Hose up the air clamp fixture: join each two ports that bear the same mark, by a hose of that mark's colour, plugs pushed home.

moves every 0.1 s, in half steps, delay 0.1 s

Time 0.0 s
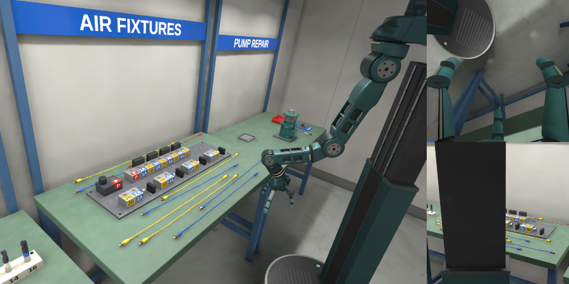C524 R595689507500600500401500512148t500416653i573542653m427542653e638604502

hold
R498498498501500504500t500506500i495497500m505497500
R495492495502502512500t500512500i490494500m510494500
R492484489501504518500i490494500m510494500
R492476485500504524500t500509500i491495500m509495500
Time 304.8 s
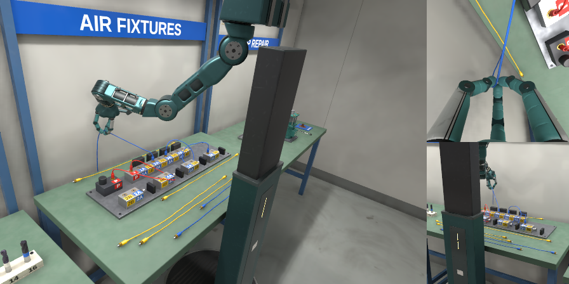C524 R388630532477597511479507402004t500488653i508505653m492505652e463585507

Rt500504498
hold
Rt500504498
Rt500504498
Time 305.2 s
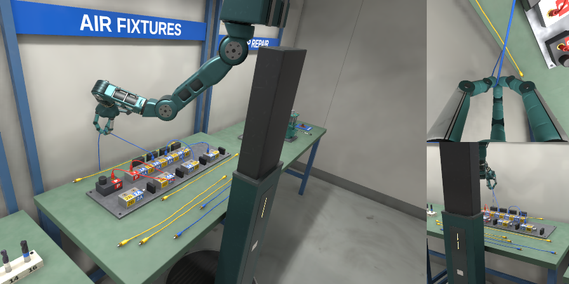C524 R388630532477597511479507402003t500489653i508505653m492505652e463585507

hold
Rt500505498
Rm499500501
hold
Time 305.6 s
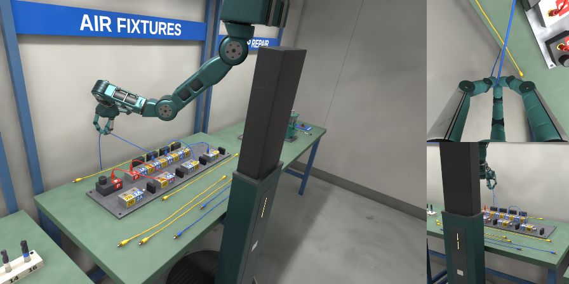C524 R388630532477597511479506402003t500490653i508505653m492505652e463585507

hold
hold
hold
hold
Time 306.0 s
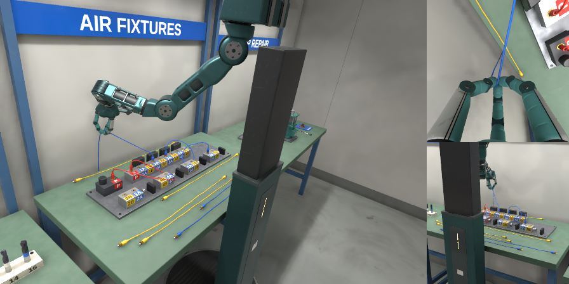C524 R388630532477597511479507402003t500490653i508505653m492505653e463585507

hold
hold
hold
hold
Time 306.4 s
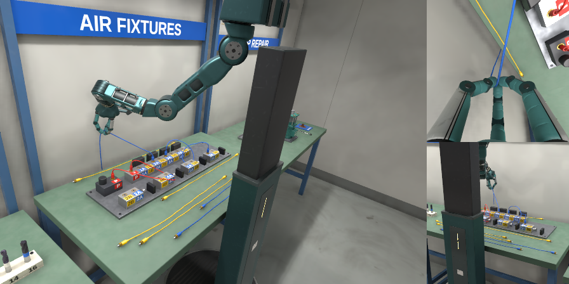C524 R388630532477597511479507402003t500490653i508505653m492505653e463585507

Rm499501500
hold
hold
hold
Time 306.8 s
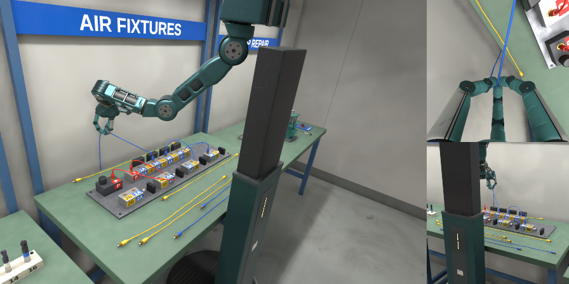C524 R388630532477597511479507402003t500490653i508505653m492505652e463585507

hold
hold
hold
hold
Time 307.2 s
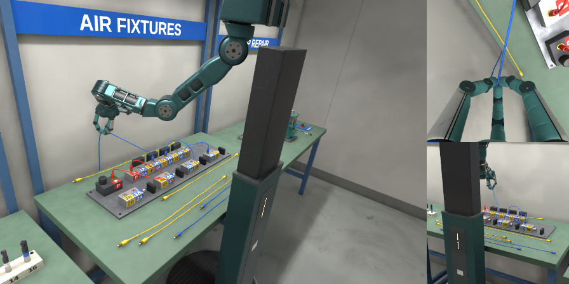C524 R388630532477597511479507402003t500490653i508505653m492505652e463585507

hold
Rt500504498
hold
hold
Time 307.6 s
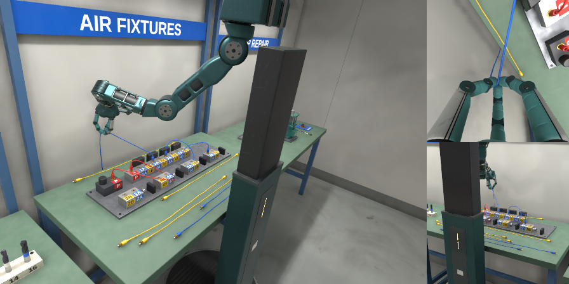C524 R388630532477597511479507402003t500490652i508505653m492505652e463585507

hold
hold
hold
hold
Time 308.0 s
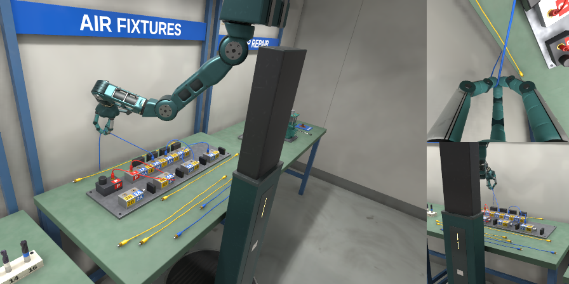C524 R388630532477597511479507402003t500490652i508505653m492505652e463585507

Rm499501501
hold
hold
hold
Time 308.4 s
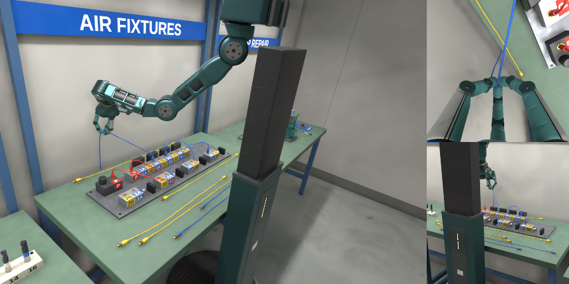C524 R388630532477597511479507402003t500490652i508505653m491505653e463585507

hold
hold
hold
Rt500503498
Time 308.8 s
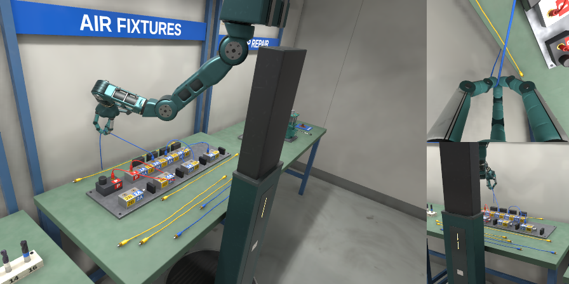C524 R388630532477597511479507402003t500490652i508505653m491505653e463585507

hold
hold
hold
hold
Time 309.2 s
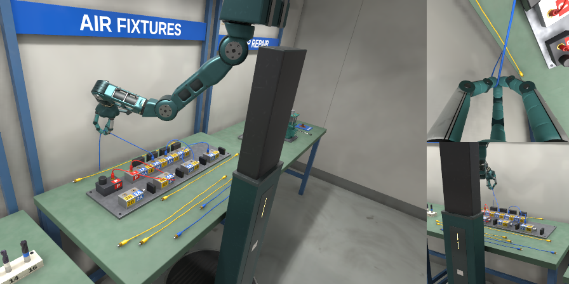C524 R388630532477597511479507402003t500490652i508505653m491505653e463585507

hold
hold
hold
hold
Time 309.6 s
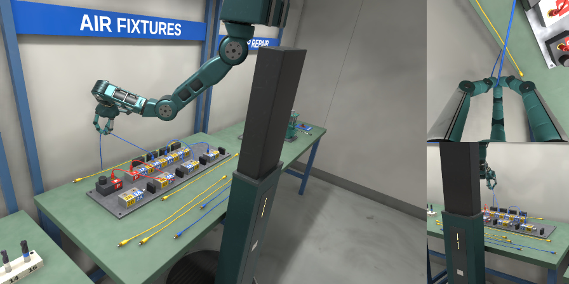C524 R388630532477597511479507402003t500490652i508505653m491505653e463585507

hold
hold
hold
Rm500500499
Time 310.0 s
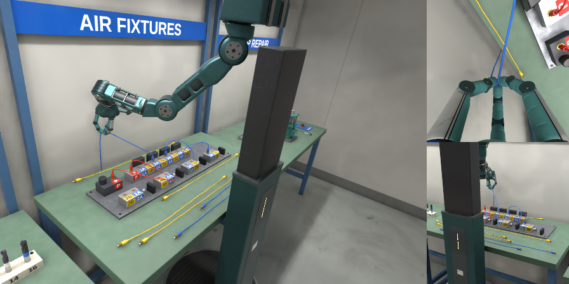C524 R388630532477597511479507402003t500490652i508505653m491505653e463585507

hold
hold
R500506502497490508500t500503499
R505512503495482519500
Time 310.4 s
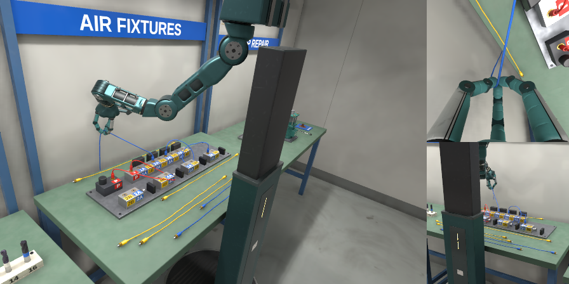C524 R388630532477597511480506402003t500491652i508505653m491505652e463585507

R509516505494476527500m500500501
R508516503494472529500
R504516499496466531500
R497516496496464531500t500502500
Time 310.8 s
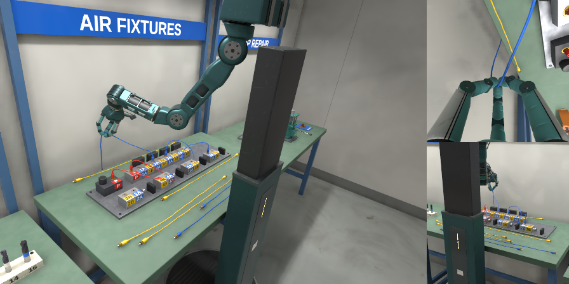C524 R389633533458591501498500400003t500491652i508505653m491505653e475594509

R493514493496466529500m501500500
R491508491497472523500t500501500
R488502488500482514500
R486498486501490506500m501499499
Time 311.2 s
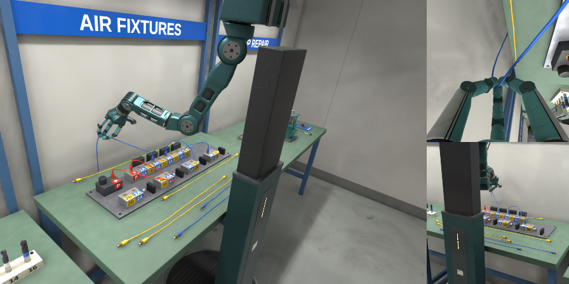C524 R387635531444582488520499402003t500491653i509505653m491505653e487600510

R481496483500494502500t500500499
R479494481500494500500
R477492479500494500500
R477488479500494500500
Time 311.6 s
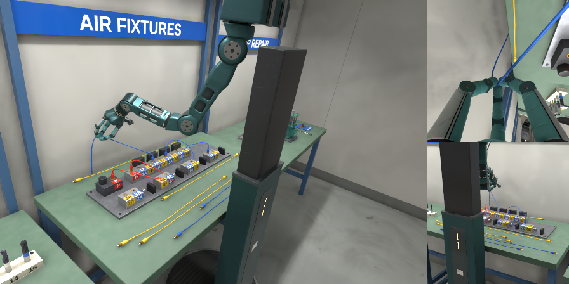C524 R385634527444581485525500403002t500491652i509505653m492505652e486600510

R477486481500496502500
R479486483498496502500t500501500
R484490488
hold
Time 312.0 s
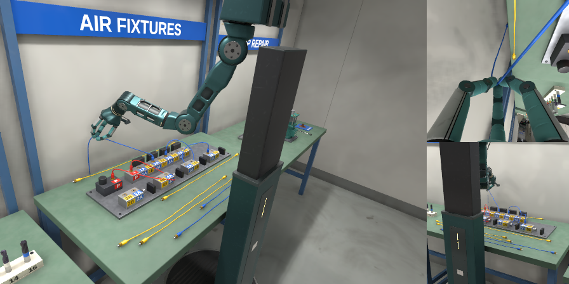C524 R382633524445581483528499404003t500490652i509505653m492505652e484599510

R487494494500500502500
Ri498499499m499500501
hold
Ri497498498
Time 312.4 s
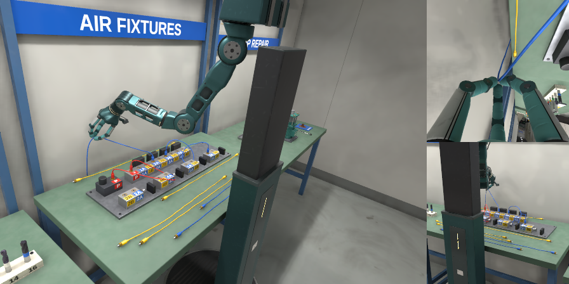C524 R380632523444581483529500404004t500491652i510506653m492505653e483598509

Ri499499499
Rt500499500
R502500502
hold
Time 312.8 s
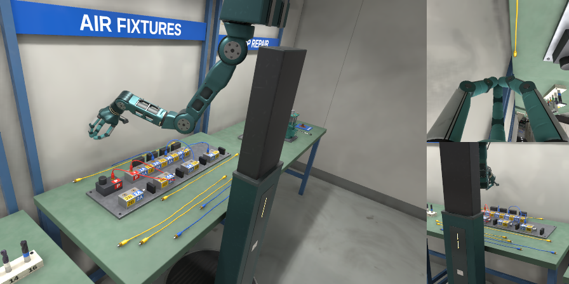C524 R381632523444581483529500404003t500491652i508505652m491505653e482598509

R500500500
hold
hold
hold
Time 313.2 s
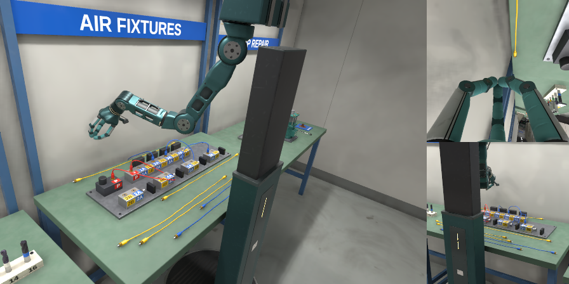C524 R381632523444581483528500404003t500490652i508505652m491505653e483598509

hold
hold
hold
hold
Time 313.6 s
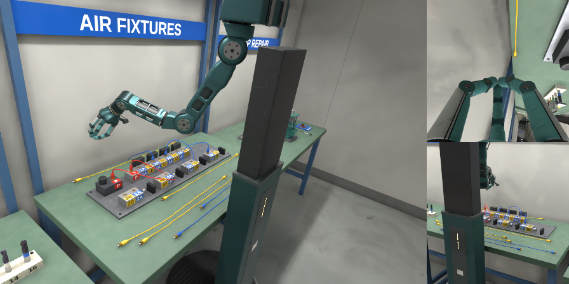C524 R381632523444581483528500404003t500490652i508505652m491505653e483598509

hold
hold
hold
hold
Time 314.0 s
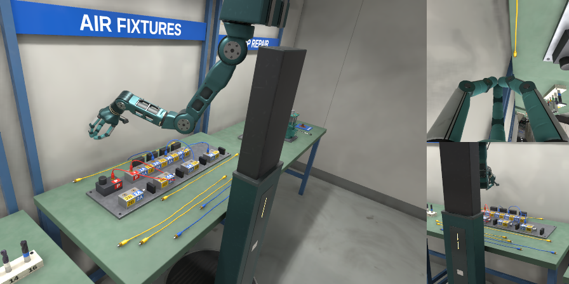C524 R381632523444581483528500404003t500490652i508505652m491505653e483598509

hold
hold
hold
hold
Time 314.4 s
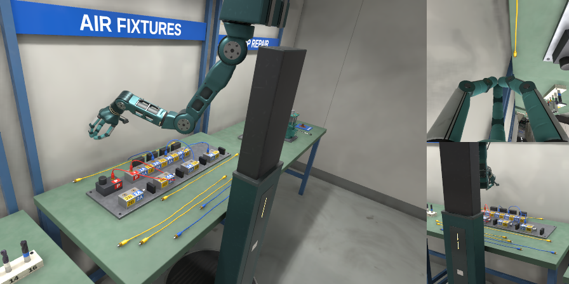C524 R381632523444581483528500404003t500490652i508505652m491505653e483598509

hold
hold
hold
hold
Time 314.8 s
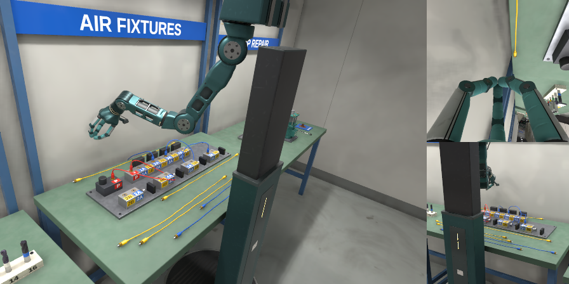C524 R381632523444581483528500404003t500490652i508505652m491505653e483598509

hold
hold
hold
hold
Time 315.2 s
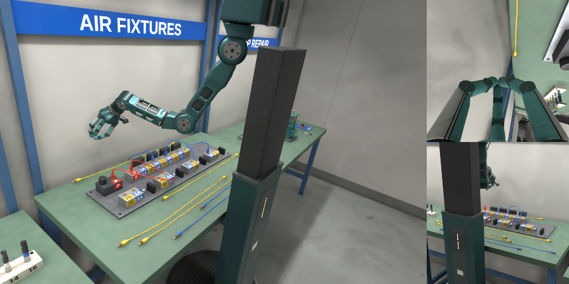C524 R381632523444581483528500404003t500490652i508505652m491505653e483598509

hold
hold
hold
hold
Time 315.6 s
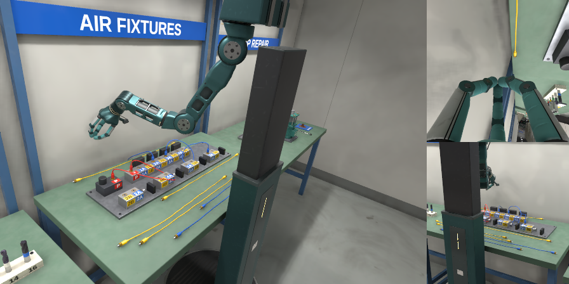C524 R381632523444581483528500404003t500490652i508505652m491505653e483598509

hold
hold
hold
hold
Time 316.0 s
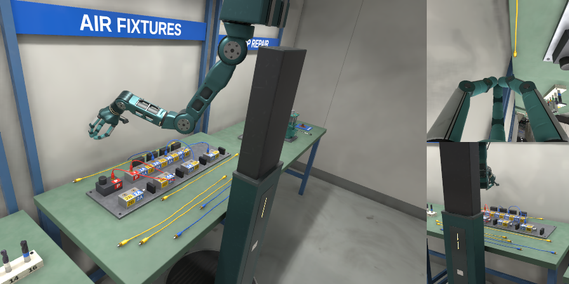C524 R381632523444581483528500404003t500490652i508505652m491505653e483598509

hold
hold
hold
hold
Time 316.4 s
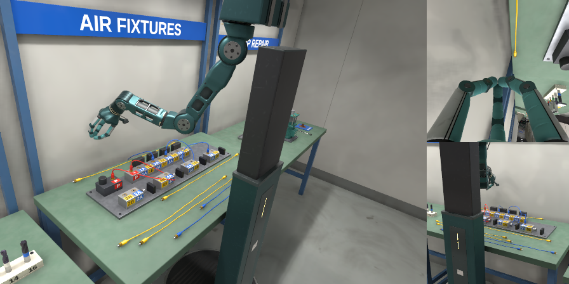C524 R381632523444581483528500404003t500490652i508505652m491505653e483598509

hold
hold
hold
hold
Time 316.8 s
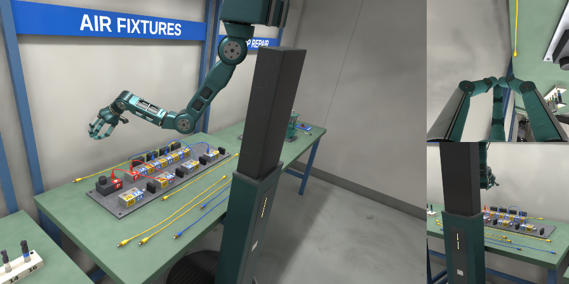C524 R381632523444581483528500404003t500490652i508505652m491505653e483598509

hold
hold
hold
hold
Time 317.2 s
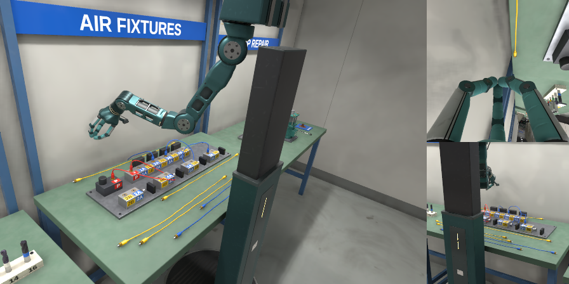C524 R381632523444581483528500404003t500490652i508505652m491505653e483598509

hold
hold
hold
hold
